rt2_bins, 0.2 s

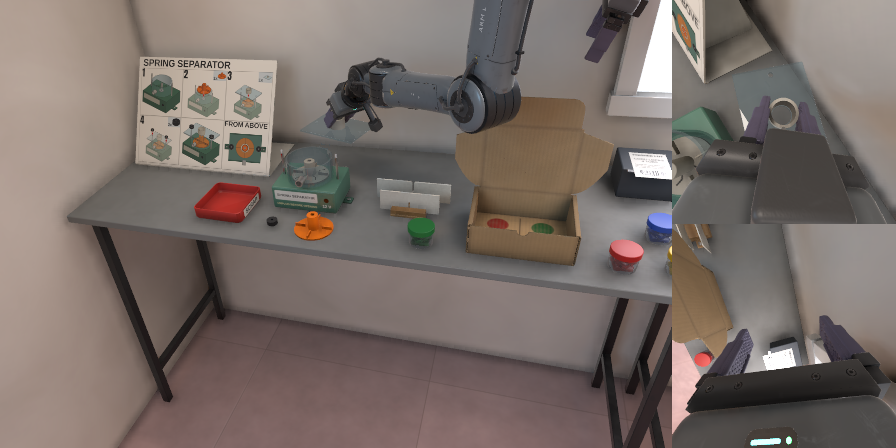R 304 -57 335, 28 19 -94, 89 -43 18, 94. L 515 476 135, 64 31 -70, 44 -90 0, 39. Base. Camera -763 559 697, 82 -4 -57, -9 -99 -7

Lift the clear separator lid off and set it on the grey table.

0 128 128 128 128 128 128 0 128 128 93 128 128 128 176 128 128 128
